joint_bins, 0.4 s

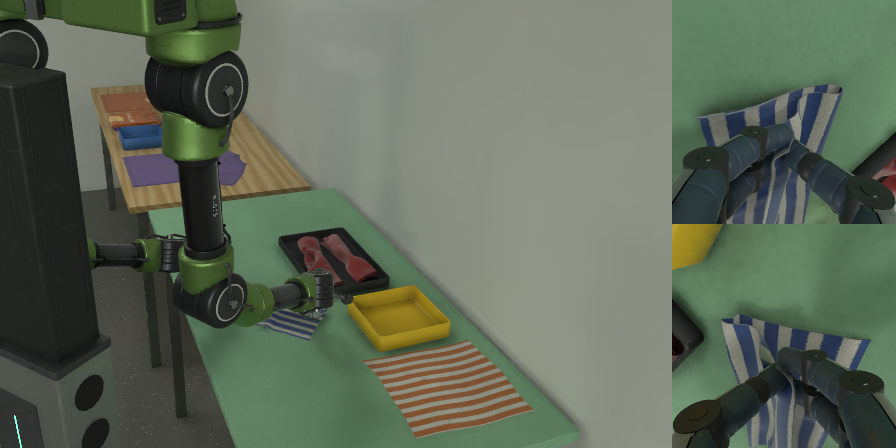R joints 6 -5 78 76 -31 107, 542 -161 58, 36 35 -86, -86 -22 -45, 0, tips 0 -5 146, 12 3 148, -12 3 147. L joints -21 -11 83 -72 -18 -88, 514 90 58, 47 -17 -87, 88 14 45, 0, tips 0 5 146, 12 -3 147, -12 -5 147. Torso joints 840. Base. Camera -763 -940 1014, 79 44 -43, 50 -87 3

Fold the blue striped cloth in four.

131 123 118 161 126 89 0 128 128 128 128 128 128 128 128 128 119 124 116 73 119 187 0 128 128 128 128 128 128 128 128 128 128 128 128 128
